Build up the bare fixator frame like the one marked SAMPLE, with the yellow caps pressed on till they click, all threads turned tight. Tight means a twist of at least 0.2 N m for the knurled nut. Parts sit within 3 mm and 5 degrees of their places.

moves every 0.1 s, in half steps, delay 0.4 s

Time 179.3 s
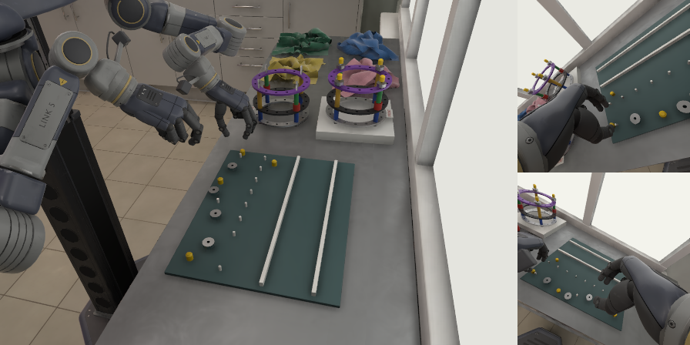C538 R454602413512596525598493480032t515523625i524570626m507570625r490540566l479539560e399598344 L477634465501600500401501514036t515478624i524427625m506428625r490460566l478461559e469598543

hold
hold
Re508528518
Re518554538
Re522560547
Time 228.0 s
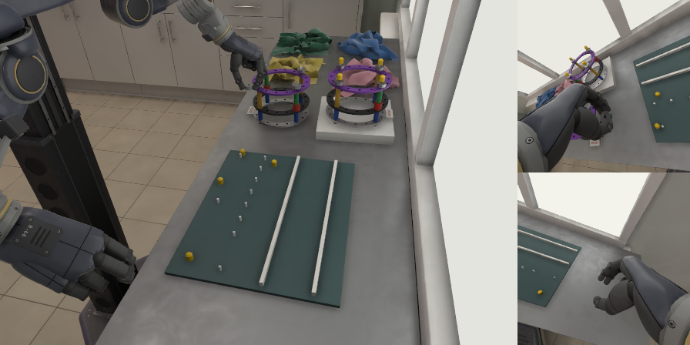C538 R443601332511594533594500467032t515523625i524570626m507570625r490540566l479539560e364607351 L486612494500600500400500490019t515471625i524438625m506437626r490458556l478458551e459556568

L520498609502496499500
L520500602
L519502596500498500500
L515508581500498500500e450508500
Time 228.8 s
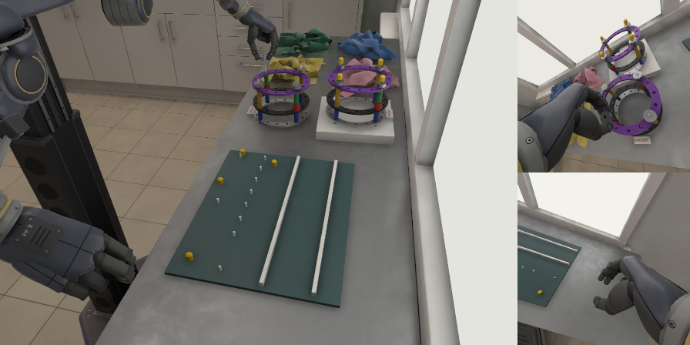C538 R443601333511594533594500467032t515523625i524570626m507570625r490540566l479539560e364607351 L496611539500600500401500486019t515471625i524438625m506437626r490458556l478458551e410562586

hold
hold
hold
hold
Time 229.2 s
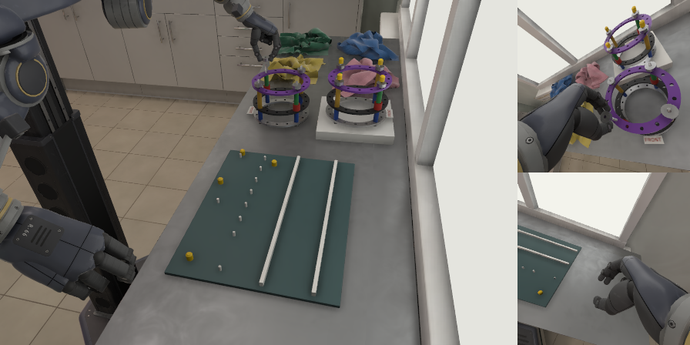C538 R443601333511594533594500467032t515523625i524570626m507570625r490540566l479539560e364607350 L498616545500600500401499485019t515471625i524438625m506437626r490458556l478458551e406565586

hold
Lt500487496m500507497r500499500
L497500499
hold
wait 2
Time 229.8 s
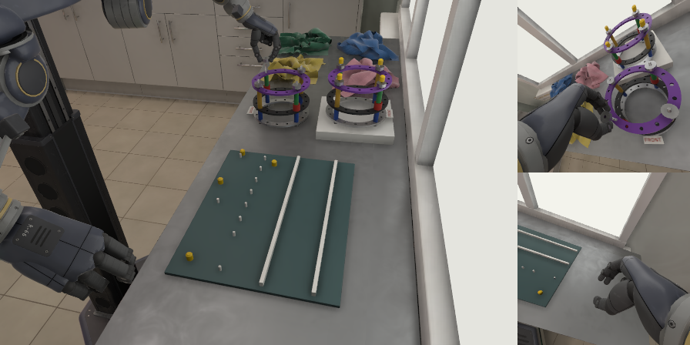C538 R443601333511594533594500467032t515523625i524570626m507570625r490540566l479539560e364607350 L498616545500600500401500485019t515471624i524438625m506437626r490458556l478458551e406565586

hold
L497502499
L498506496
L498506496
L497506499
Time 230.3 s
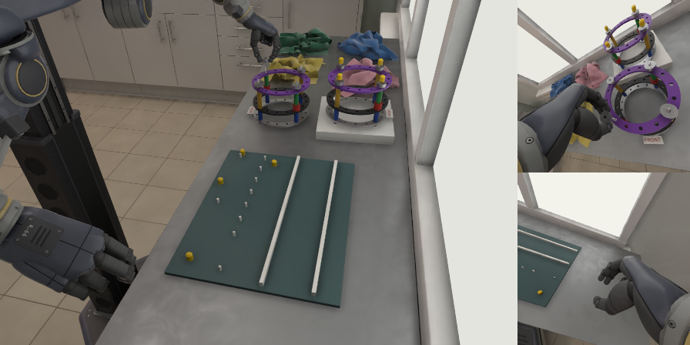C538 R443601333511594533594500467032t515523625i524570626m507570625r490540566l479539560e364607350 L498616545500600500401500485018t514471624i524439625m507437626r490457556l478458551e406565586

L496508502
L496510502
L498510501t502488497i499505498
L498510501
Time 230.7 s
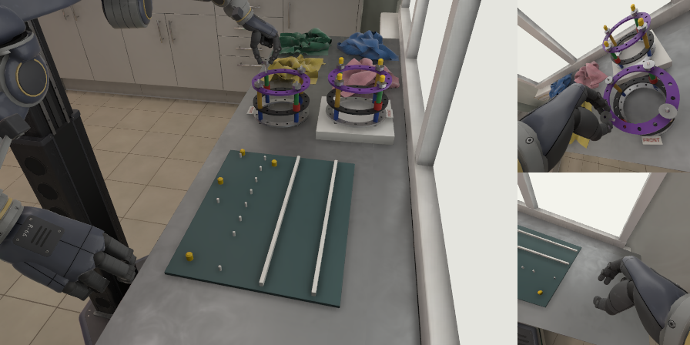C538 R443601333511594533594500467032t515523625i524570626m507570625r490540566l479539560e364607350 L498618545500600500401500485018t514471624i524439625m507437626r490457556l478458551e406566586

L498510501
L498508501
L498508501
L498510501
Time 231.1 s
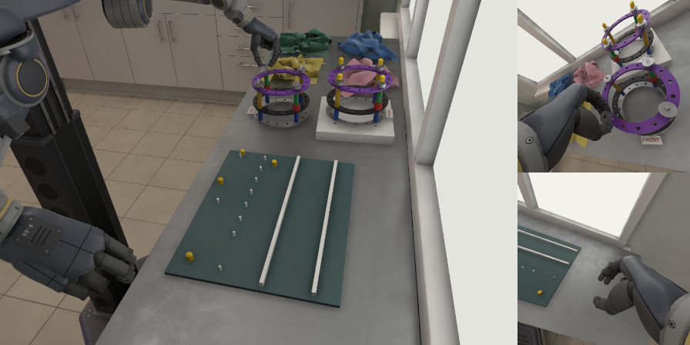C538 R443601333511594533594500467032t515523625i524570626m507570625r490540566l479539560e364607350 L498620545500600500401500485018t514471624i524439625m507437626r490457556l478458551e406567586

L498510501
L498506501
hold
L497500499
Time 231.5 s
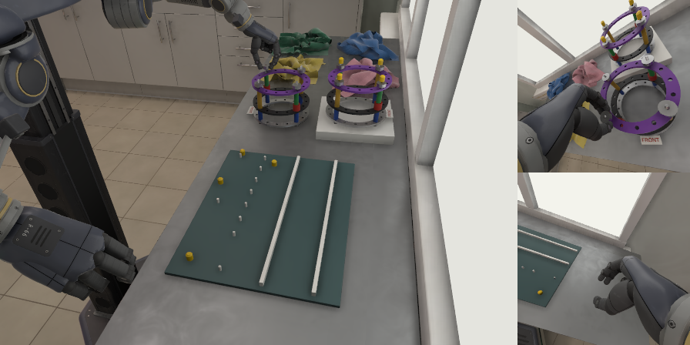C538 R443601333511594533594500467032t515523625i524570626m507570625r490540566l479539560e364607350 L498622545500600500401500485019t515471624i524439625m507437626r490457556l478458551e406569586

hold
hold
hold
hold
